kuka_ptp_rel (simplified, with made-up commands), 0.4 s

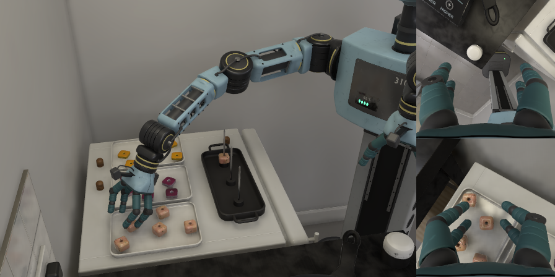R joints 90 29 -112 39 -81 44 -73, 743 -337 62, 54 -3 -84, -7 -100 -1, 53, tips 19 -35 131, 19 35 131, -19 35 131, -19 -35 131. L joints 118 48 -89 110 -64 104 -24, 398 164 284, 0 0 -100, 0 -100 0, 112, tips 19 66 131, 19 -66 131, -19 -66 131, -19 66 131. Torso joints 684. Base. Camera 1164 384 837, -59 -59 -56, -70 71 -1

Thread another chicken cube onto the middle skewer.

R: PTP_REL {A1 -0.04, A2 0.09, A3 0.04, A4 -0.05, A5 0.06, A6 -0.02, A7 -0.17}
R: GRIP(53.3)
